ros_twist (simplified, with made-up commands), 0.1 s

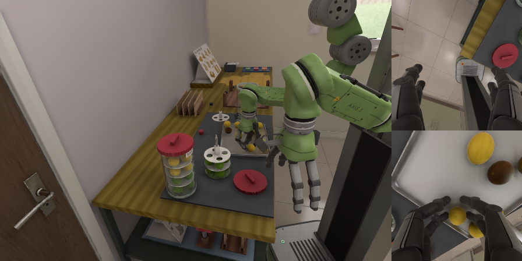R 337 -243 39, 0 0 -100, -90 -44 0, 15, tips 18 -18 145, 18 13 144, -18 25 146, -18 -24 147. L 402 222 245, 0 0 -100, 0 -100 0, 126, tips 18 74 147, 18 -74 147, -18 -74 147, -18 74 147. Base. Camera 646 591 632, -7 -87 -50, -99 13 -8

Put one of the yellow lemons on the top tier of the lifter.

right_twist: {linear: {x: -0.004, y: 0.001, z: 0.064}, angular: {x: 0.00, y: 0.00, z: 0.00}}
right_gripper: {position: 0.015}
right_thumb: {thumb_x: 0.000, thumb_y: 0.000, thumb_z: 0.000}
right_index: {index_x: 0.000, index_y: 0.000, index_z: 0.000}
right_middle: {middle_x: 0.000, middle_y: 0.000, middle_z: 0.000}
right_ring: {ring_x: 0.000, ring_y: 0.000, ring_z: 0.000}
left_twist: {linear: {x: 0.000, y: 0.000, z: 0.000}, angular: {x: 0.00, y: 0.00, z: 0.00}}
left_gripper: {position: 0.126}
left_thumb: {thumb_x: 0.000, thumb_y: 0.000, thumb_z: 0.000}
left_index: {index_x: 0.000, index_y: 0.000, index_z: 0.000}
left_middle: {middle_x: 0.000, middle_y: 0.000, middle_z: 0.000}
left_ring: {ring_x: 0.000, ring_y: 0.000, ring_z: 0.000}
cmd_vel: {linear: {x: 0.000, y: 0.000}, angular: {z: 0.00}}
